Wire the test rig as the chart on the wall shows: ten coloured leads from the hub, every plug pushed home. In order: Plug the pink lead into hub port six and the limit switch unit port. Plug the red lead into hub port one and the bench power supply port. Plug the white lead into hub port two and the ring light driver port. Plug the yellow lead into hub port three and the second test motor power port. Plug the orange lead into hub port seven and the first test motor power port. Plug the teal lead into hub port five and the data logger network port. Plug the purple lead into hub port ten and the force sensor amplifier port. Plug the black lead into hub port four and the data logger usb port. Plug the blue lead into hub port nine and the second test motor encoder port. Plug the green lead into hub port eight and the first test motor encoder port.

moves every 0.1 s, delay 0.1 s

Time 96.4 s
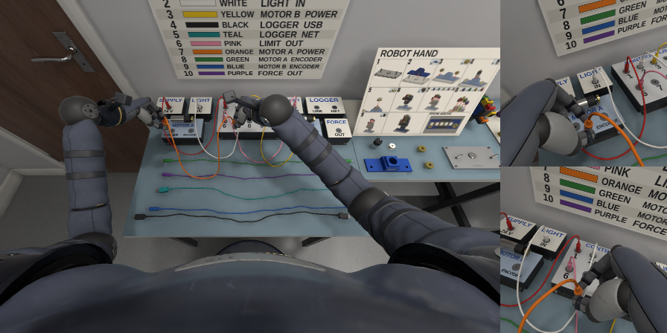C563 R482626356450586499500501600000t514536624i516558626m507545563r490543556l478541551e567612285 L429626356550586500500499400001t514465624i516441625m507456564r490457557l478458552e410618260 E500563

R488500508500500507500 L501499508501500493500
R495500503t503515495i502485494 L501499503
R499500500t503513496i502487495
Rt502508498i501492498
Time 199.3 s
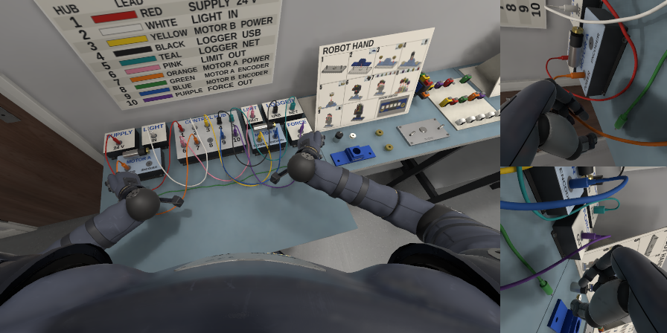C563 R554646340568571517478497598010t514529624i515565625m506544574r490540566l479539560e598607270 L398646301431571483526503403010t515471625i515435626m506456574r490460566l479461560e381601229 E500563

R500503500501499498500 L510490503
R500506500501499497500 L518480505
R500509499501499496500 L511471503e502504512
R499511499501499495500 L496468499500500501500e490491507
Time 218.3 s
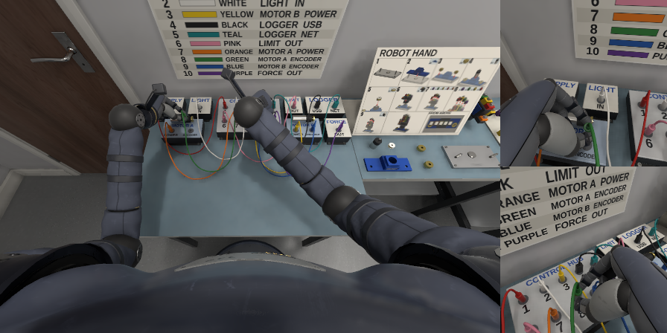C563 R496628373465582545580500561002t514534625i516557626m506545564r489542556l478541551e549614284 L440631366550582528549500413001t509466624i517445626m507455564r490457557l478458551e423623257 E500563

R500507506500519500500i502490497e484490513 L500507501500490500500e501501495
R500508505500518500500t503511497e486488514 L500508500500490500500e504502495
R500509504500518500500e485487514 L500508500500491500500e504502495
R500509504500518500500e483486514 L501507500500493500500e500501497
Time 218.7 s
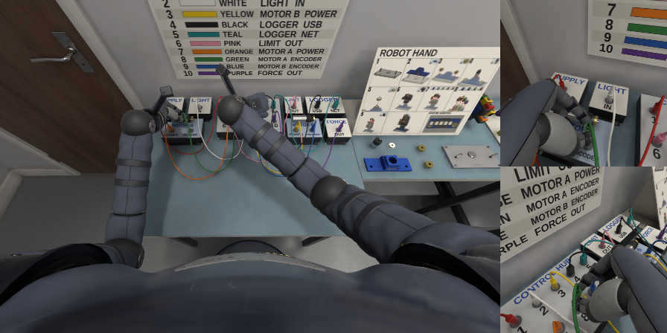C563 R496631376479582553593500537002t514534625i517557626m506545564r489542556l478541551e542609290 L440634367546582535561500420001t509466624i517445626m507455564r490457557l478458551e424624255 E500563

R499510503500517500500e483486513 L500508500500495500500e498500497
R499514501500512500500e489489510 L500511500500497500500e500501496
R500517501500507500500e496492507 L500513500e501501495
R501518501e501495506 L501513500
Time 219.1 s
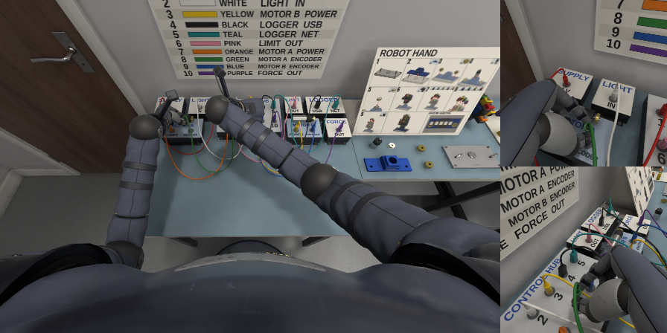C563 R496637377489582557598500518002t515534625i517557626m506545564r489542556l478541551e538605294 L440638367544582537565500424001t509466624i517445626m507455564r490457557l478458551e424624254 E500563

R500516500e503496505 L501512500
R501510499e503498503 L500507499
hold
Lt507489498i501509497
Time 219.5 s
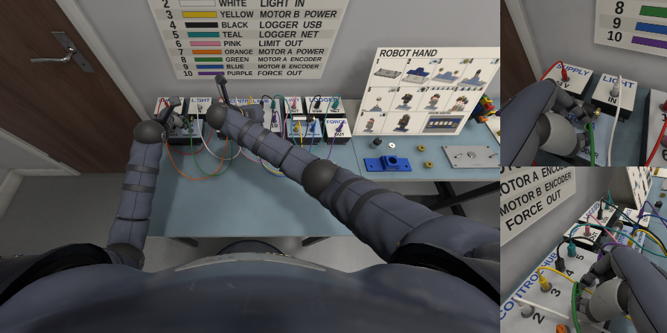C563 R496642377490582557598500518002t515534625i517557626m506545564r489542556l478541551e539604295 L440642367544582537565500424001t509466624i517445626m507455564r490457557l478458551e424625252 E500563

hold
R500500500499500500500 L500500500
R500502500 L500502500499500500500
R500504499499500500500e502498503 L500504499498500499500
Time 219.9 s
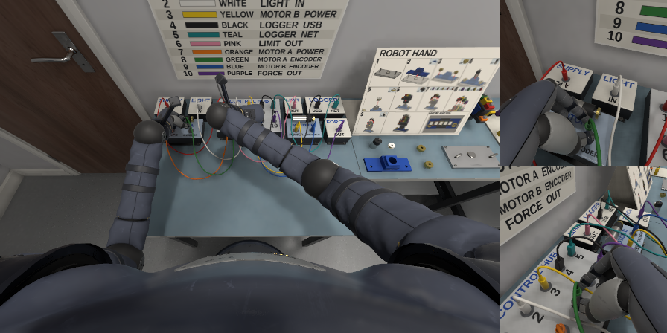C563 R496642377490582556598500518002t515534625i517557626m506545564r489542556l478541551e538603295 L440642367544582537565499424002t513466625i517444626m507455564r490457557l478458551e424625253 E500563

R501505499e503497505 L500505499
R501503500499500500500e503497505 L499504500
R500503500e502497504 L500503500
R500504500e502497503 L500503500
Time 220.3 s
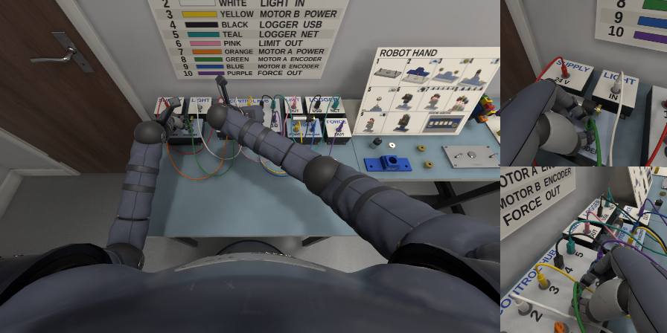C563 R496644377490583555598501518002t515534625i517557626m506545564r489542556l478541551e539602297 L440644367545582536565498424002t513466625i517444626m507455564r490457557l478458551e424625253 E500563

R501504500e502497503 L500504500
R501503500e502497503 L500504500
R500502500e501498502 Lt503488496i501511496
Lt503486496i502513496m500500499r500500499
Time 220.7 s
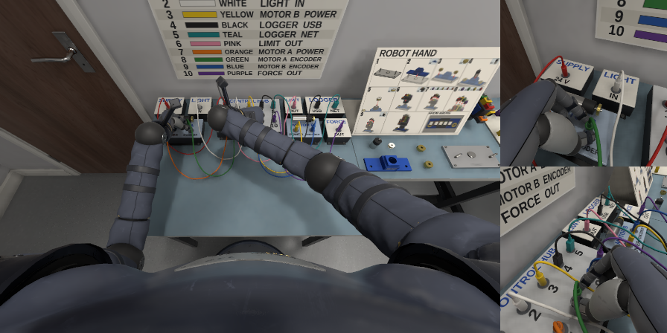C563 R496645377489583555598501518002t515534625i517557626m506545564r489542556l478541551e540601299 L440645367545582536565498424002t513466625i517444626m507455564r490457557l478458551e424625253 E500563

Lt503484495i502515495
Lt503483495i502516494
Rt501512497i501487496 Lt503481494i502518493
Rt501510497i501489496 L501502500t503479493i502519492
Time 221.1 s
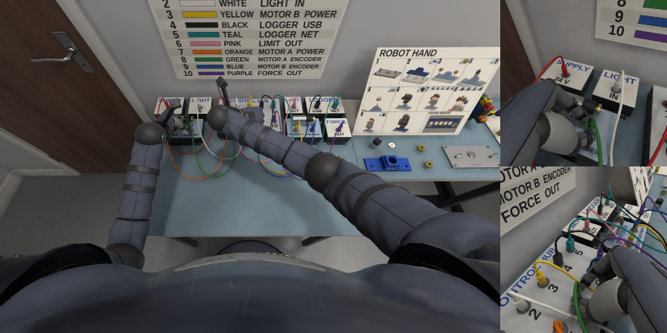C563 R496645377490583555598501518002t515534625i516557626m506545564r489542556l478541551e540601299 L440645367545582536565498424001t513466625i517445626m507455563r490457556l478458551e424625253 E500563

Rt501511497i502488496 L501499500i503519492
Rt501513496i502487495 L500496500
Rt501512496i502489496m500500499r500501500 L500493500t504481494i503518493
Rt502514496i502487496 L500492500t504487496i496512495
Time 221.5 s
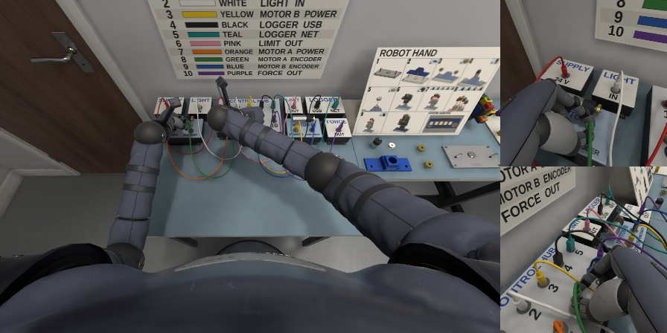C563 R496645377490583555598501518002t514534625i516556626m506545564r489543556l478541551e540601298 L440643367545582535565498424000t509464624i522445626m507455563r490457556l478458551e424625253 E500563

Rt502515495i503485495 L500495500t506491498i496509497
Rt501511497i501489496
Ri501489496
Lm500500501
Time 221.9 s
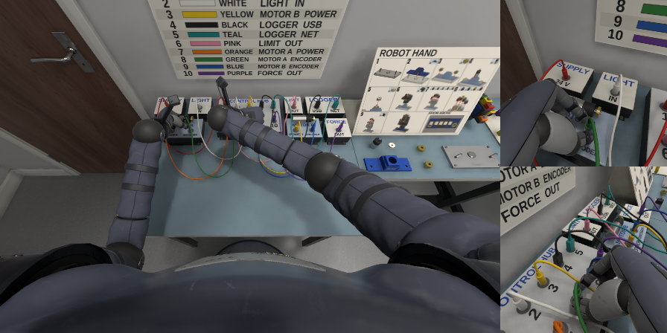C563 R496645377490583555598501518002t514534625i516556626m507545563r490543556l478541551e540601298 L440642367545582536565498424001t512466625i517443627m507455563r490457556l478458551e424624253 E500563

Rt502513496i502487495
Rt502515496i502485495
Rt502517495i503483494 L500502500
Rt502512497i502489496r500500499l501501499 L500505499
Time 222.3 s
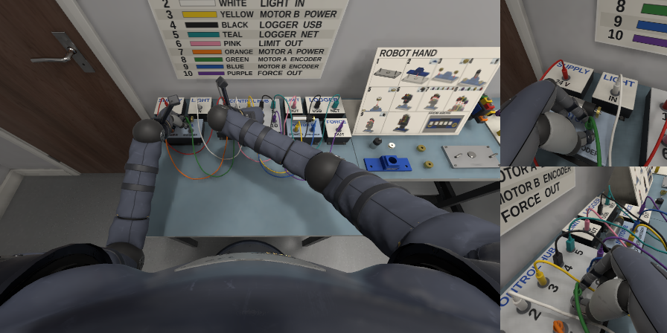C563 R496645377490583555598501518001t514534625i516556626m507545563r490543556l478541551e540601298 L440642367545582536565498424001t512466625i517443627m507455564r490457556l478458551e424624253 E500563

Rt502513496i502486495 L501505499
Rt502515495i502485494
Rt502517495i503483494 L500501500
Rt502519494i503481493 L500502499
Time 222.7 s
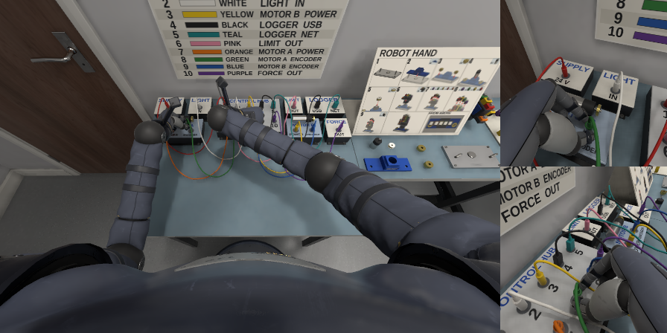C563 R496645377490583555598501518001t514534625i516556626m507545563r490543556l478542550e540601298 L440643366545582536565498424001t512466625i517443627m507455564r490457556l478458551e424625252 E500563

Rt503521493i504480492 L500503500
L500503500
L500503500
Rt503519494i504481493 L500504500
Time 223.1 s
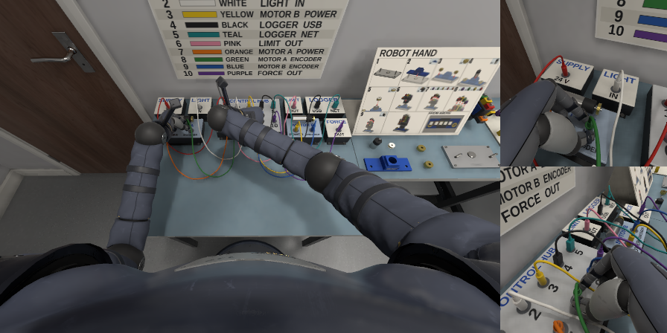C563 R496645377490583555598501518001t514534625i516556626m507545563r490543556l478542550e540601298 L440645366545582536565498424001t512466625i517443627m507455564r490457556l478458551e424625252 E500563

Rt503521493i504480492 L500503500
Rt502518494i500482493
Rt503516495i497484494 Lt503487497i501513496
Rt505518494i504482493 Lt503488497i501512496
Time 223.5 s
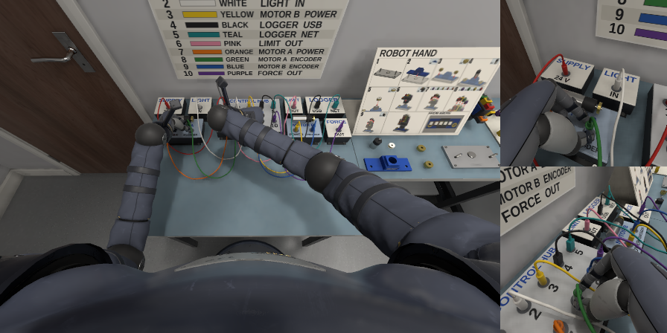C563 R496645377489583555598501518001t512535625i516556626m507545563r490543556l478542550e540601299 L440645366545582536565498424001t512466625i517443627m507455564r490457556l478458551e424625252 E500563

Rt505520493i504479492 Lt504487496i502514495
Rt505521493i502479491 Lt504485496i503515495m500500499
Rt504515495i500484494 Lt504483495i503517494
Rt505521493i504478491r500500501l500499501 L500502501i502516494
